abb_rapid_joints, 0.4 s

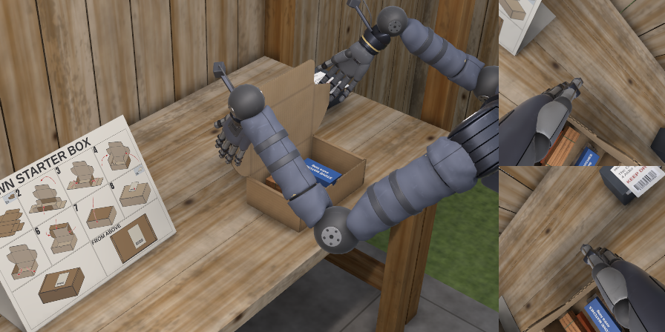R joints 52 13 -37 91 49 -85 120, 616 34 240, 9 91 -41, 54 -39 -75, 29, tips 56 104 75, 27 143 97, 4 153 102, -18 145 97, -40 123 85. L joints 36 30 6 95 55 -102 91, 597 288 240, 22 -89 -41, -48 -46 75, 30, tips 56 -104 74, 27 -144 97, 4 -153 102, -18 -146 97, -40 -122 85. Torso joints 734. Base. Camera -476 1336 1180, 59 -57 -58, -69 -72 1
T_ROB_R: MoveAbsJ [52.2,12.6,-37.2,91.2,48.5,-85.2,119.6], vmax, fine, tool0;
T_ROB_R: g_MoveTo 29.3;
T_ROB_R: Set_thumb [55.5,103.8,74.8];
T_ROB_R: Set_index [26.8,143.1,96.8];
T_ROB_R: Set_middle [4.0,152.9,101.9];
T_ROB_R: Set_ring [-18.0,145.1,97.1];
T_ROB_R: Set_little [-39.8,122.7,84.7];
T_ROB_L: MoveAbsJ [35.6,29.5,5.7,95.0,55.5,-101.8,91.0], vmax, fine, tool0;
T_ROB_L: g_MoveTo 29.6;
T_ROB_L: Set_thumb [55.9,-104.0,74.2];
T_ROB_L: Set_index [26.9,-143.8,96.9];
T_ROB_L: Set_middle [4.3,-153.4,102.0];
T_ROB_L: Set_ring [-17.6,-145.5,96.8];
T_ROB_L: Set_little [-40.1,-122.4,84.9];
Set_torso [733.6];
Set_base [0.0,0.0,0.0];

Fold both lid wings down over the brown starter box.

T_ROB_R: MoveAbsJ [49.7,13.3,-37.7,97.1,46.9,-86.4,123.3], vmax, fine, tool0;
T_ROB_R: g_MoveTo 29.5;
T_ROB_R: Set_thumb [55.4,104.1,75.0];
T_ROB_R: Set_middle [3.9,153.0,101.9];
T_ROB_R: Set_little [-39.9,122.7,84.7];
T_ROB_L: MoveAbsJ [31.2,32.5,4.7,101.2,59.0,-99.8,95.8], vmax, fine, tool0;
T_ROB_L: g_MoveTo 29.7;
T_ROB_L: Set_thumb [55.7,-104.1,74.2];
T_ROB_L: Set_index [27.0,-143.8,97.0];
T_ROB_L: Set_middle [4.3,-153.5,101.9];
T_ROB_L: Set_ring [-17.8,-144.9,97.5];
Set_torso [735.0];
Set_base [0.1,0.0,0.0];
